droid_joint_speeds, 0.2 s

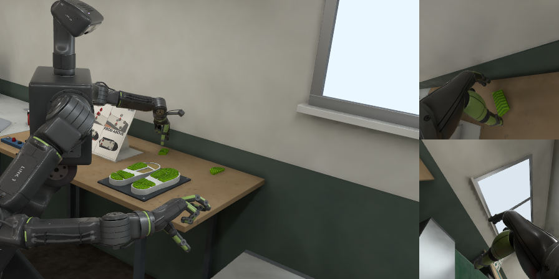R joints -42 27 44 123 121 -35 -99, 348 -405 987, 83 -1 -56, 49 51 71, 96, tips 15 -11 123, 24 102 125, 7 104 125, -10 40 66, -22 39 60. L joints 39 67 -45 65 40 -64 73, 469 663 866, 1 0 -100, -35 -94 0, 87, tips 15 4 125, 24 -98 126, 7 -98 125, -10 -40 67, -21 -39 60. Torso joints 457. Base. Camera 52 -1384 1545, 29 91 -30, 96 -27 9

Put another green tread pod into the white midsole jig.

[0.00, 0.00, 0.00, 0.00, 0.00, 0.00, 0.00, 0.00, 0.000, 0.000, 0.000, 0.000, 0.000, 0.000, 0.000, 0.000, 0.000, 0.000, 0.000, 0.000, 0.000, 0.000, 0.000, -0.02, -0.28, -0.05, -0.37, -0.19, 0.14, 0.06, 0.10, 0.000, 0.000, 0.000, 0.000, 0.000, 0.000, 0.000, 0.000, 0.000, 0.000, 0.000, 0.000, 0.000, 0.000, 0.000, 0.000, 0.000, 0.000, 0.00]
